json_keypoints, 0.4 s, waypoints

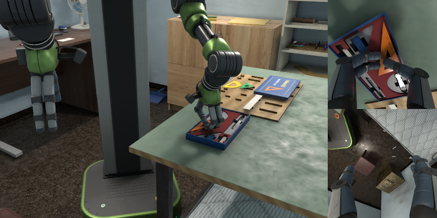R 658 -177 978, 0 0 -100, 100 0 0, 126, tips 0 -75 146, 12 74 147, -12 74 147. L 445 245 782, 4 1 -100, -95 -30 -4, 3, tips 0 10 129, 12 -10 131, -12 -10 131. Base. Camera 1288 -44 1247, -90 16 -41, 18 98 -1
{"right": {"points": [658.7, -176.7, 1098.2, 585.2, -176.8, 978.4, 731.3, -176.8, 977.9], "thumb": [0.0, -74.8, 145.6], "index": [11.5, 73.6, 146.7], "middle": [-11.5, 73.6, 146.7]}, "left": {"points": [440.9, 244.3, 901.8, 434.6, 241.5, 781.4, 456.4, 248.4, 782.3], "thumb": [0.0, 9.6, 128.5], "index": [11.5, -10.4, 130.7], "middle": [-11.5, -10.4, 130.6]}, "base": [0.0, 0.0, 0.000]}

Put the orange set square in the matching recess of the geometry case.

{"right": {"points": [658.6, -176.7, 1098.3, 585.1, -176.7, 978.6, 731.2, -176.7, 978.1]}, "left": {"points": [438.7, 244.3, 899.1, 434.0, 242.0, 778.8, 453.0, 248.0, 779.6], "thumb": [0.0, 4.4, 125.2], "index": [11.5, -6.5, 128.7], "middle": [-11.5, -7.0, 128.5]}}
